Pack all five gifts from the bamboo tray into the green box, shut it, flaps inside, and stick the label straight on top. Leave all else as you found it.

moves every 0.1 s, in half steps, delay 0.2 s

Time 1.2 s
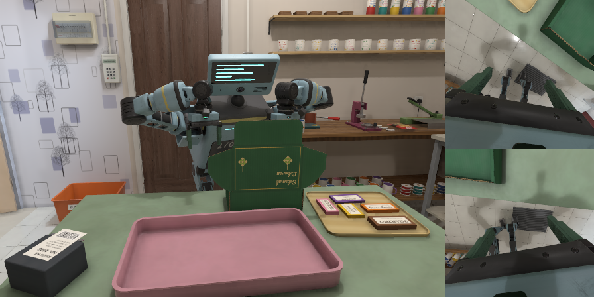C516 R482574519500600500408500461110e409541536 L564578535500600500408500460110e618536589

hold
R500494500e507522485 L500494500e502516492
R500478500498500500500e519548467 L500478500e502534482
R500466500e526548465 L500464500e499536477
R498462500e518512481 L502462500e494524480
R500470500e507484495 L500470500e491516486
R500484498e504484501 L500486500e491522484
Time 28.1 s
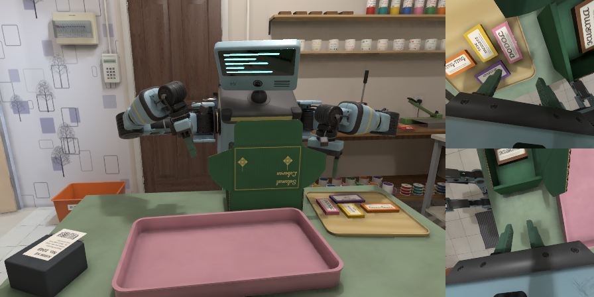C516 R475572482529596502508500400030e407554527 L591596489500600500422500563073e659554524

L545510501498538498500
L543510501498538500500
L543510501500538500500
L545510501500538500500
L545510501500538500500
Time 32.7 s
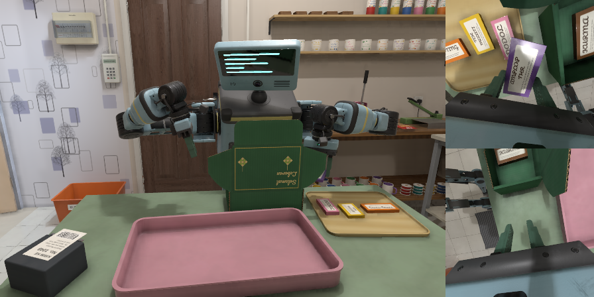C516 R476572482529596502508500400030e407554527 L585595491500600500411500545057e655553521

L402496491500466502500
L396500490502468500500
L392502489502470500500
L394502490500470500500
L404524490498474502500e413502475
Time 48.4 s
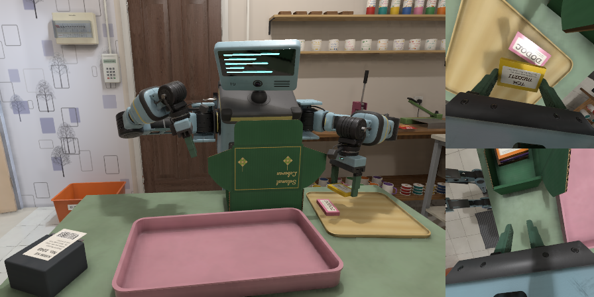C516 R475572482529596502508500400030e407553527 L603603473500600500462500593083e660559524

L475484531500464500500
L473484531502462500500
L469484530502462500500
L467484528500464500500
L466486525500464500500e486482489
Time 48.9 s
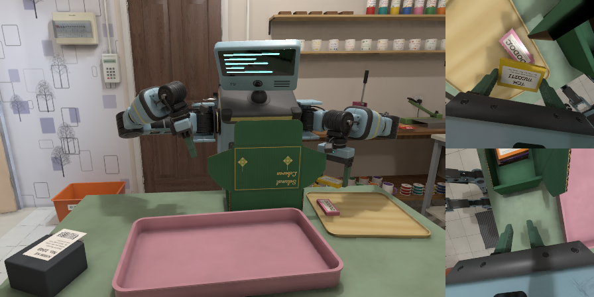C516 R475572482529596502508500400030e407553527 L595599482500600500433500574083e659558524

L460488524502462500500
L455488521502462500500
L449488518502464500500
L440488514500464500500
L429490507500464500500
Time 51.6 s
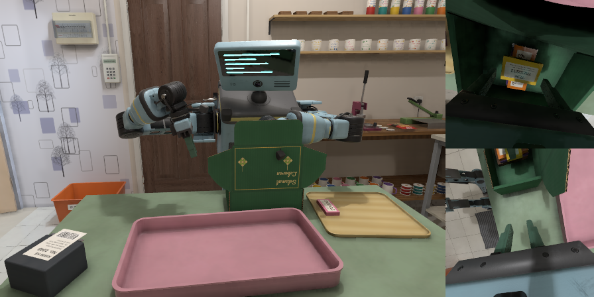C516 R475572482529596502508500400030e407554527 L540602484500600499400500491087e614555502

L599480505492502500500
L609498507492502500500
L611500507490500498500e605500545
L607502506490502498500
L602504503486502499500
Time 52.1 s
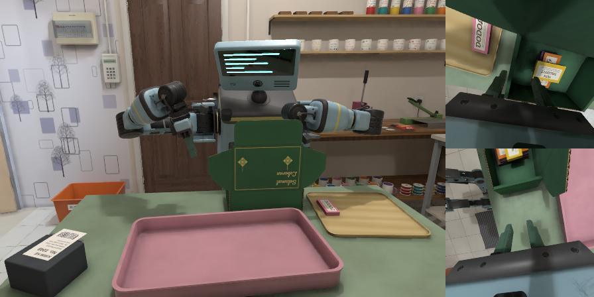C516 R476572482529596502508500400030e407554527 L563594486500600492400499492053e634550508

L587514496478502497500
L568524488470504498500
L550534484468504497500
L538540486467504499500
L523544489476504499500
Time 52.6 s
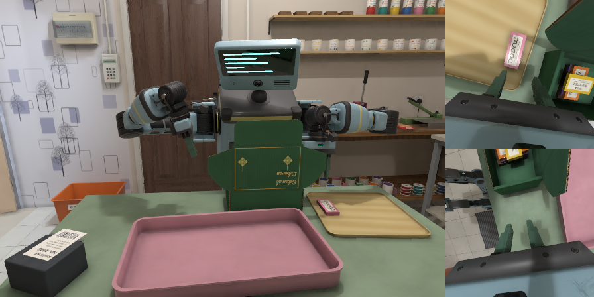C516 R475572482529596502508500400030e407553527 L586597485501596473400499495053e657553522

L513546495484502499500e515522515
L505530497e505510505
hold
L500500500
hold
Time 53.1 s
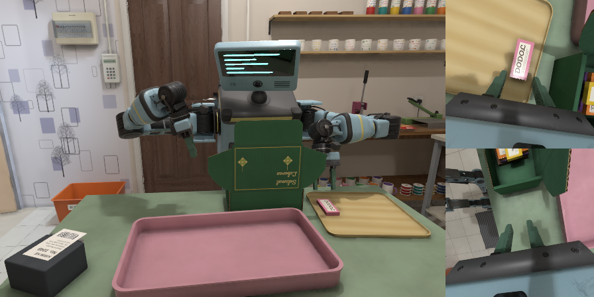C516 R475572482529596502508500400030e407554527 L591607483501591458400500498053e664559529

hold
hold
L499516485
L500530471500502500500
L499542467
L498542469
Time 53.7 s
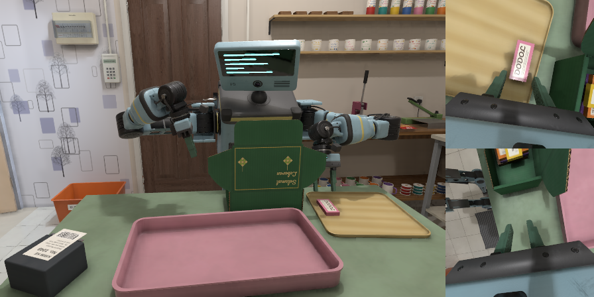C516 R475572482529596502508500400030e407554527 L591609481501591458400500497053e664560529

L499540475
L499532484
L500518492
hold
hold
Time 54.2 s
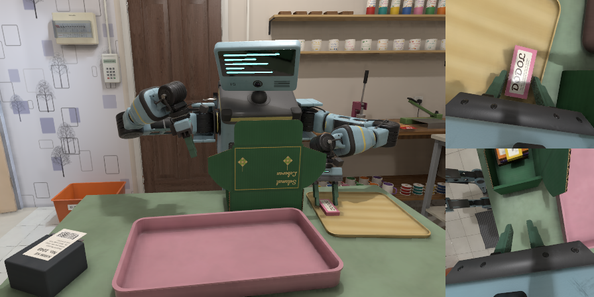C516 R475572482529596502508500400030e407554527 L591619475501591458400500498053e662565527

L500502500500500500487
hold
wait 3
L500502500500500502495
hold
hold
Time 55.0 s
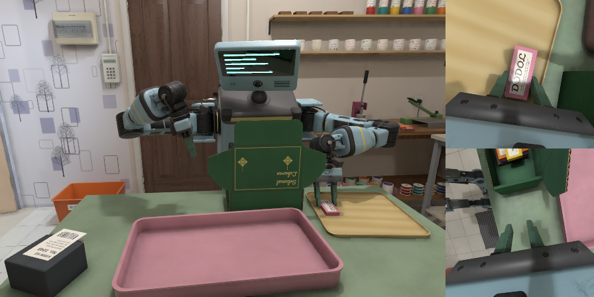C516 R475572482529596502508500400030e407554527 L591619475501591458400501498045e662566527

L498474502e498478498
L497442505
L496418520500498500500
L492414537500494500500
L479418553500492498500
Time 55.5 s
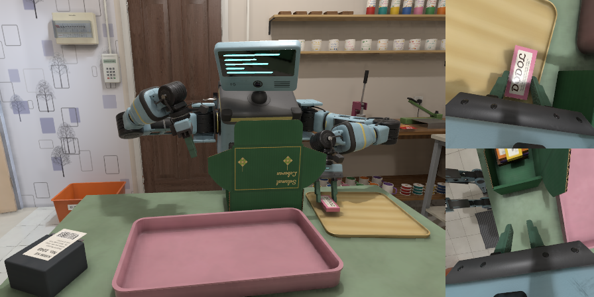C516 R475572482529596502508500400030e407554527 L591613475500590457400500498044e662562527

L463432560502492498500
L437452546500494498500e448458456
L413472522500496500500
L399488505
L395498496
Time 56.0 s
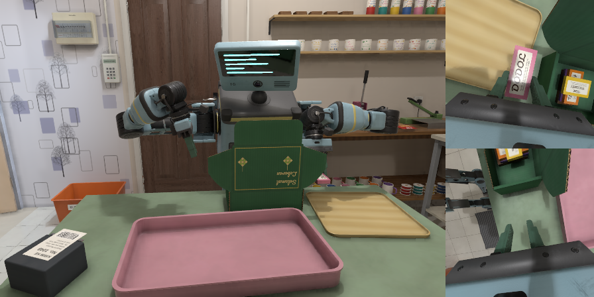C516 R476572482529596502508500400030e407554527 L582594487503590457400500492044e656551522

L395500492
L397500492e400490458
L397500492e398488468
L404506492500500500500e403496475
L427536495e428516483
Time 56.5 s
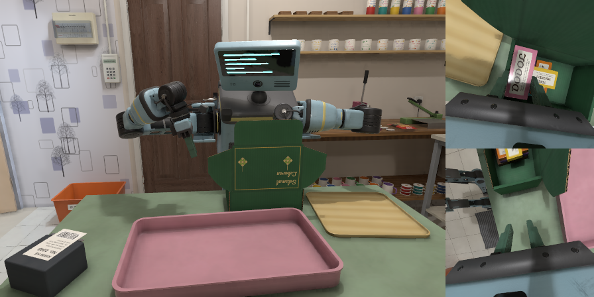C516 R476572482529596502508500400030e407554527 L555593486504591458400500491044e629548506

L458566497e464536488
L484566499500500502500e489536494
L498548500
L500524500
L502510500500500500515
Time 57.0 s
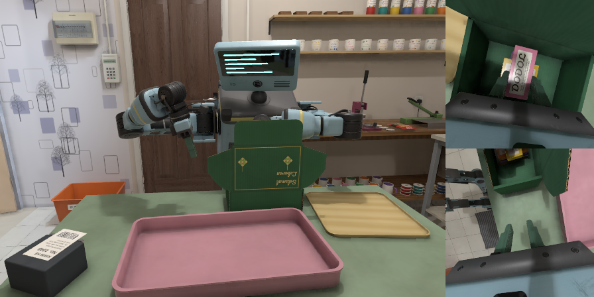C516 R475572482529596502508500400030e407554527 L538604484504591458400500491044e613553502

hold
L500500500
hold
hold
hold
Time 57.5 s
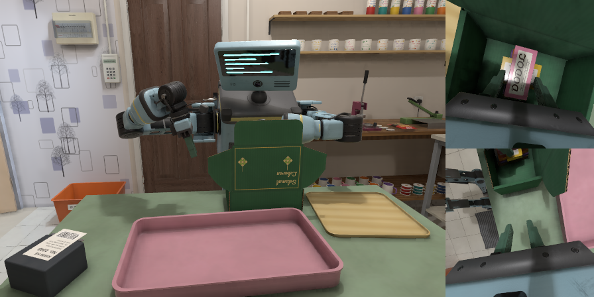C516 R475572482529596502508500400030e407554527 L539607484504590458400500491059e613555502

L500472500
L502446500500502500500
L508432502502512500500
L512436503502522498500
L516448501500530498500
L518462502500532498500e540478513
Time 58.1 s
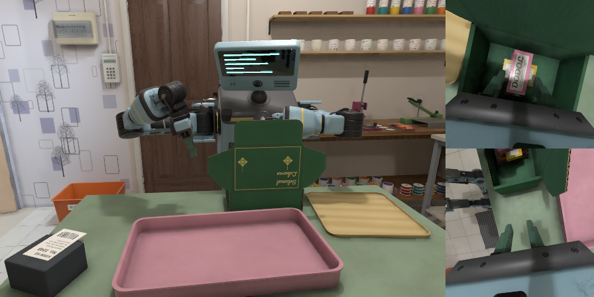C516 R475572482529596502508500400030e407554527 L539597485502591458400500495059e615550502

L520468502502534498500
L520472504503534497500
L518474504503532497500
L516478503502530498500
L510486502502518500500
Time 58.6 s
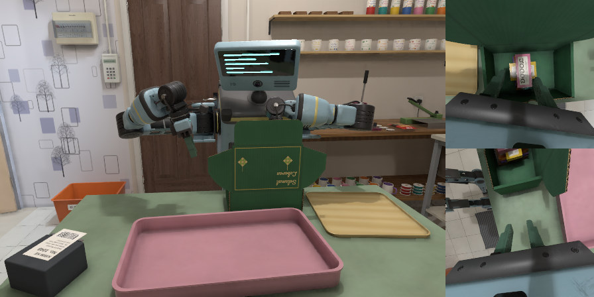C516 R475572482529596502508500400030e407554527 L544586485492592460403502524059e625545505

L504496501
hold
hold
B496498500
B485494501
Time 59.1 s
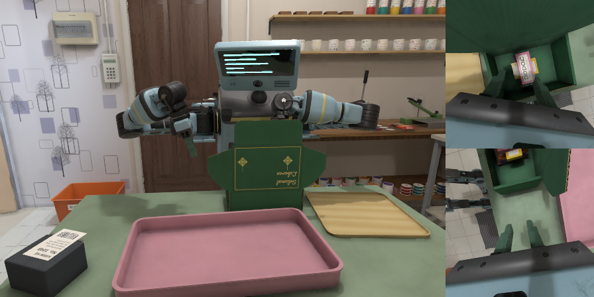C516 R475572482529596502508500400030e407554527 L546583486487592463407502537059e629545507

B471488502
B458483502
B451481503
B450481503
B457483502
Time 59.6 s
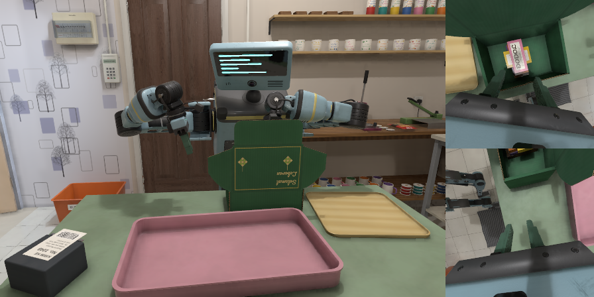C516 R470572495529596503509500400030e402554537 L540583499487592463407502537059e624545518

B468487501
B483493501
hold
hold
hold
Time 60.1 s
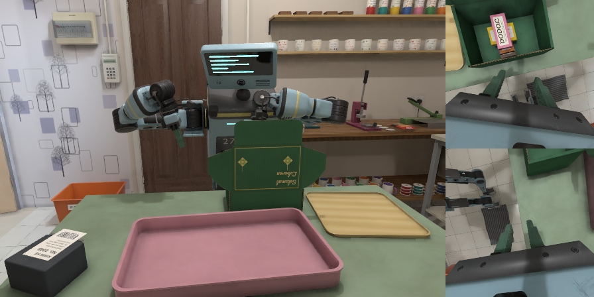C516 R461572512529596502509499400030e393554556 L532583517488592463407502536059e615545538

hold
hold
hold
hold
R512496482 L518490483500512500471
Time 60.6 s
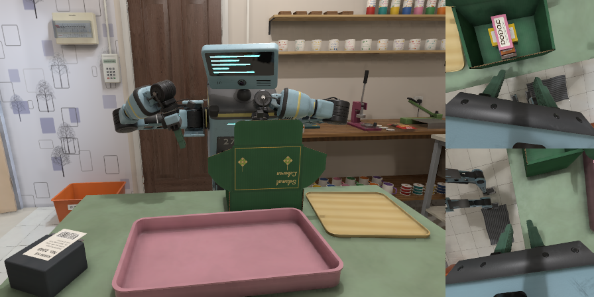C516 R462572511529596503509500400030e393554555 L533583515488592463407502536059e616545537

R524492466 L537480469500526498500
R532490454 L554476458502532498500
R536490448 L557474453502534498500
R538490445 L555472452502536498500
R539488441 L555472454503536497500
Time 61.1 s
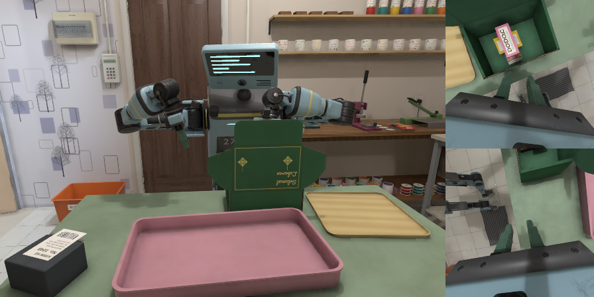C516 R467570503529596503510500400030e398553549 L541579509482593467415502552030e623546540

R540488439 L555472454501536496500
R542488439e554480458 L557472455500536498500e515502507
R542488439 L557472455500536498500e518496510
R542486439 L557472455500536498500
R542488439 L555472454500536498500
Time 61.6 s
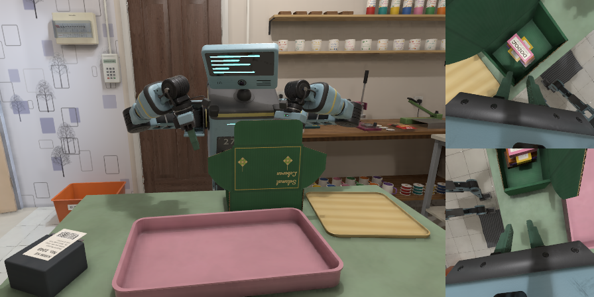C516 R478567488529596503510501400030e412550537 L556572497475594477437502578030e632548545

R542490439 L557476455503536497500
R540488439 L553474452503536497500
R539488441 L550474447501536496500
R536490446 L540480439500534498500
R530490453 L527484432500532498500
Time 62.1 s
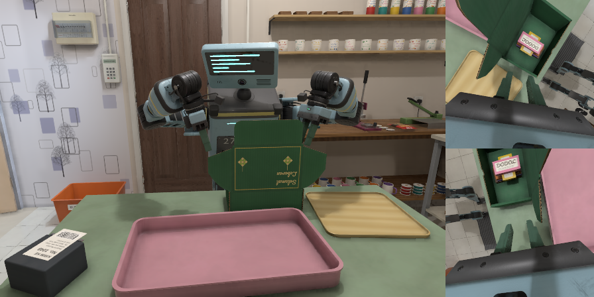C516 R490564472529596503510501400030e430545527 L571565485471595489466501594030e631547545

R525492460 L514492433501526496500
R522492466 L502496441499520496500
R515496479 L498500463
R508498491 L497500485498504498500
hold
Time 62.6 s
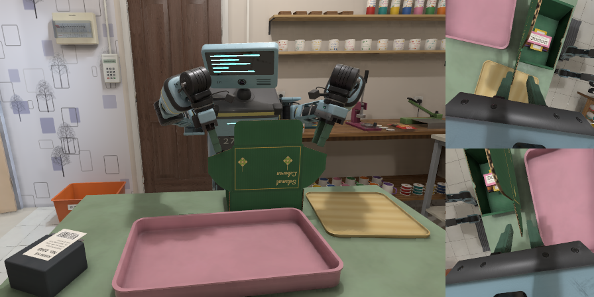C516 R497562461529596503510500400030e448540523 L577561469470595498490499600030e615541538

hold
R499514504500504500500 L497520497498502500500
R502530509500506500500 L493538494500504500500
R505536507 L491544496500504500500
R507530504 L488536497
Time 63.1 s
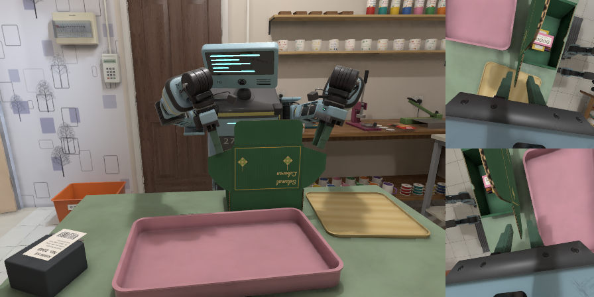C516 R498564461529596502508500400030e449540523 L576564468471596498492500600030e612541537

R506518501 L494522499
L498508500
R500500500
R500500500500502500470 L500500502500500500470
hold
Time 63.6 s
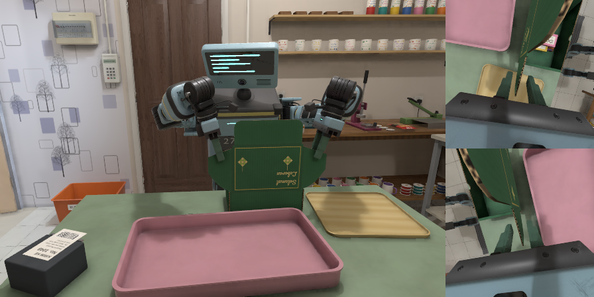C516 R499569462529596502507500400030e445545522 L574571467471596498494500600030e613546536

L500500500
hold
hold
hold
R499500506500514500500e483498504 L499500504500484500500e519496508
R500500510500530500500 L498500510500470500500
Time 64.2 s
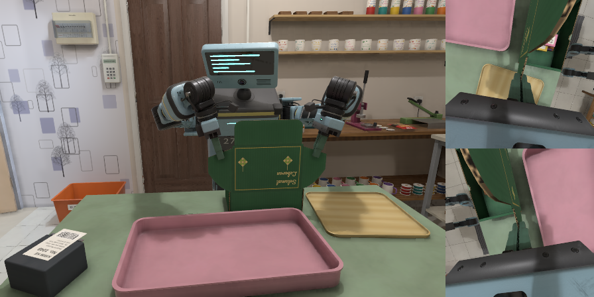C516 R499569462529596502506500400002e445545522 L574571467471596498494500600002e613546536

R501500513500538500500 L497500514500464500500
R501500513500538500500 L497498512502462500500
R504500511500538500500 L496498511502460500500
R504500511500538500500 L496498511502460500500
R506500511500538500500e479494510 L494500511502462500500
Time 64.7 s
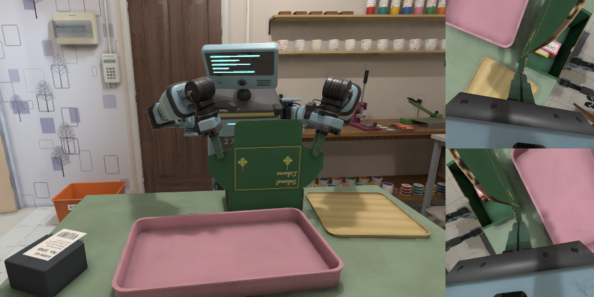C516 R499569464528596494481500402002e439545524 L574571469473596491469501595002e620546539

R506500511500538500500 L494500511502462500500e516496510
R506500511500538500500 L494498511502462500500
R506500509500540500500 L494500511502462500500
R508502510498540500500 L492502510502460500500
R508500510498538500500 L492500510500460500500
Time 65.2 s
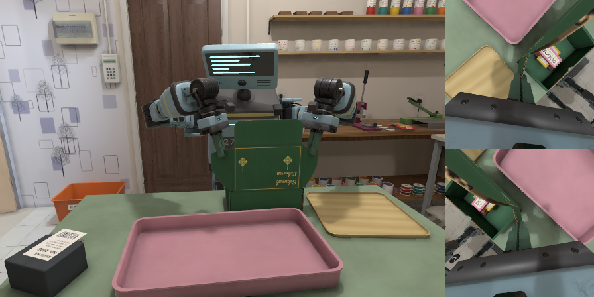C516 R500569467525596485448500414002e434544526 L572570472477596481438501578002e625546542

R508500510498538500500 L492500509500462500500
R508500510498538500500 L492500509500462502500
R508502510496538499500 L492500510500462502500
R508502512494538499500 L490502510498462502500
R508502512493538496500 L489502512496460501500e503490505
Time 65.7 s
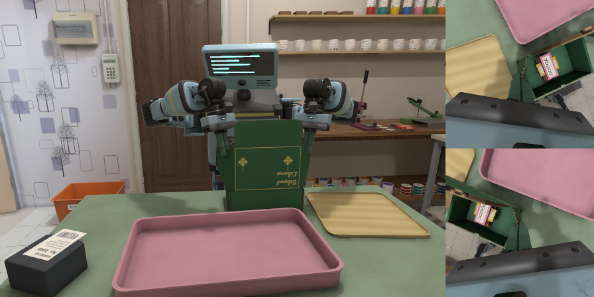C516 R502569470518595476422499438002e434543526 L570571475485595473415501552002e627546543

R508504512493538496500 L491502512495460503500
R510504512489538496500 L491504512493462503500
R509506514487538495500e500490502 L491506514491464504500
R507508516485536495500 L492506517489464506500
R506508518481534494500 L492508519487464505500
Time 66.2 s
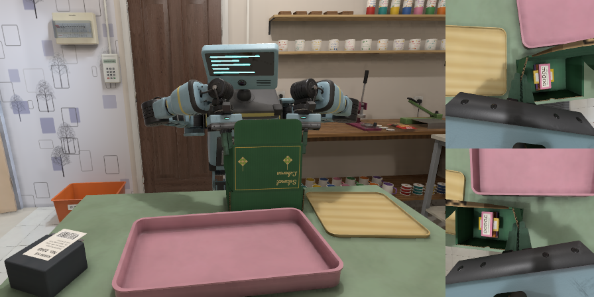C516 R505570473510593465405498468002e434542526 L567571478495593463402503520002e627544543

R506512520479532493500 L492512519482466506500
R504514521475530493500 L493514521480470506500
R501518523471524492500 L497518526474476505500
R498522526466516495500 L500522529471484504500
R494526527465504499500e476510507 L504526529469496502500
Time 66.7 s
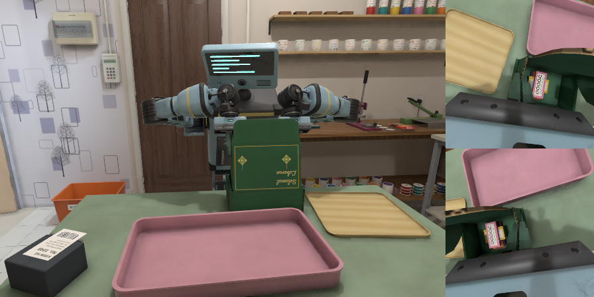C516 R508572478502585448400501497002e433541527 L563574482505584446400499490002e629545544

R492528527463496500500e478512508 L506530528468502497500e528520512
R490530527465494503500e484508507 L507530526468506495500e526518514
R491532525465494503500e487526501 L507532526469506493500
R491534523463496502500e491534496 L507536524468504495500
R492538519461498500500 L506538520466502497500
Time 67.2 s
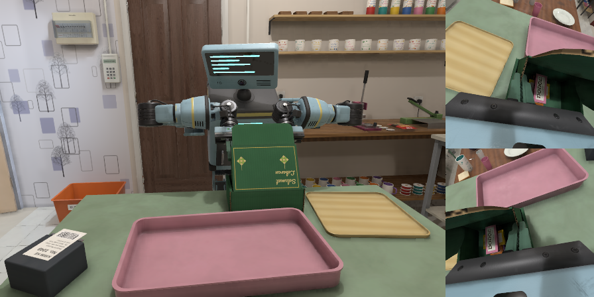C516 R507579486503564423400503498002e428544528 L563580489507563422401497489002e635550547

R494538517462500498500 L506538518465500499500
R495538515464502496500 L505540515465498499500
R495538513464504496500e521542488 L504538511465498501500e491546494
R494534509468502497500 L504536509469498502500
R495520505482502498500 L505522507484498501500
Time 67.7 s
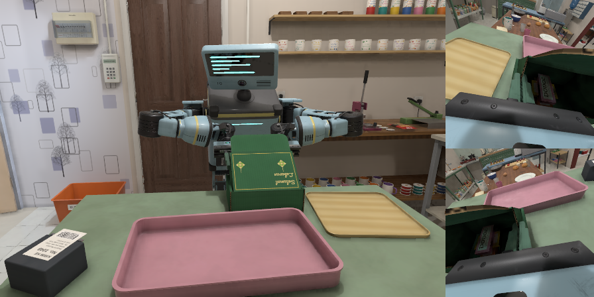C516 R507588491506534406400501494002e429554526 L563589495506533406400500493002e636560547

R496508501495502497518 L505510503496498501518
R496502499
hold
L500502500
hold
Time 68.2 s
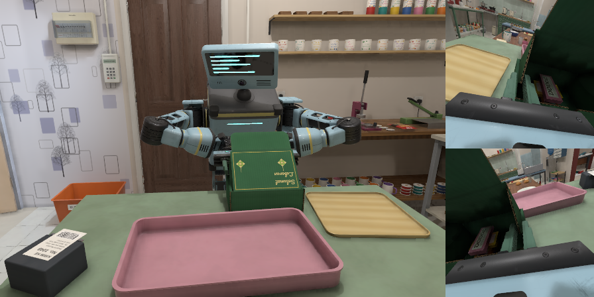C516 R506592492506519402400502494020e431560525 L564594496507519402400499493020e635566546

hold
hold
R497494512516502501504 L503494503515504499504
R493486521530504502500 L505486505527508498500
R492482527536504504500e486468507 L509476508533512497500e534450524
R490484527538502504506e482466508 L508474510532516495516e535446530
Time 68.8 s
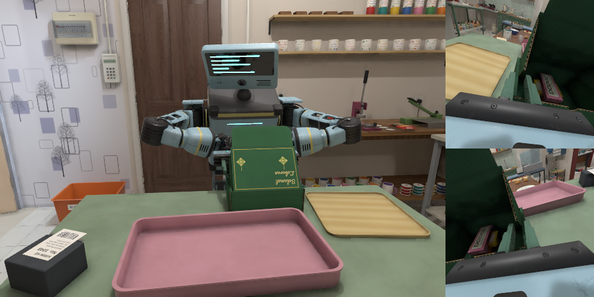C516 R506592493505524403400502495024e431559525 L564594496506523403400499494022e636565547

R481482523539498500500e461470520 L507466508522522490500
R470480514536494495500 L505460505513530488500
R455476501531486490500 L503456503504534489500
R445476488524478485500 L502456500498534489500
R444476476523476480500 L502454500494534489500
